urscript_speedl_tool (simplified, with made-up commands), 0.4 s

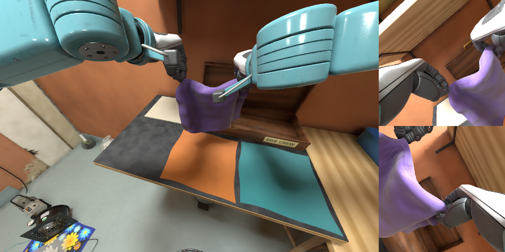R 152 163 341, 30 85 44, -7 -44 90, 0, tips 16 41 122, 21 55 125, 4 57 124. L -25 136 344, 23 89 39, -26 44 -86, 0, tips 15 -43 122, 21 -55 125, 5 -53 123. Base. Head -3 43. Camera 426, 0 68 73, 100 0 0

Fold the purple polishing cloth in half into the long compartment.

right: speedl(in_tool([-0.091, -0.008, 0.034, -0.01, -0.11, -0.08]), a=5)
right: rq_move(255)
right: set_thumb([0.000, 0.000, 0.000])
right: set_index([0.000, 0.000, 0.000])
right: set_middle([0.000, 0.000, 0.000])
left: speedl(in_tool([0.100, -0.007, 0.006, -0.02, 0.01, -0.05]), a=5)
left: rq_move(254)
left: set_thumb([0.000, 0.000, 0.000])
left: set_index([0.000, 0.000, 0.000])
left: set_middle([0.000, 0.000, 0.000])
set_base([0.000, 0.000, 0.000])
set_head([0.00, 0.00])
